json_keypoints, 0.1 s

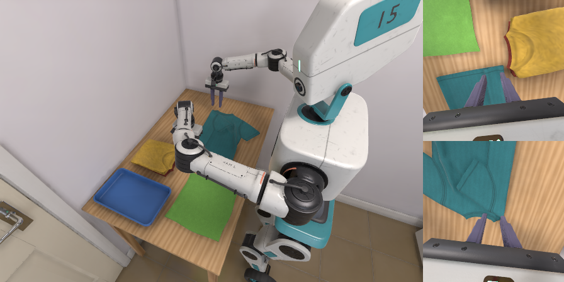R 569 -400 866, 1 -1 -100, 100 7 1, 37. L 532 -14 866, 1 0 -100, 100 7 1, 37. Base. Camera 126 543 1662, 31 -60 -74, -90 -45 -1
{"right": {"points": [568.7, -398.9, 986.3, 541.0, -401.6, 866.2, 597.7, -397.7, 866.4]}, "left": {"points": [531.4, -13.6, 985.5, 560.8, -12.0, 865.7, 503.6, -15.8, 865.3]}, "base": [0.0, 0.0, 0.000]}

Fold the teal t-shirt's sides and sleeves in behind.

{"right": {"points": [550.3, -392.3, 1000.3, 522.2, -394.7, 880.2, 579.0, -390.8, 880.4]}, "left": {"points": [514.2, -17.5, 999.5, 544.1, -15.8, 879.5, 484.5, -19.7, 879.5]}}
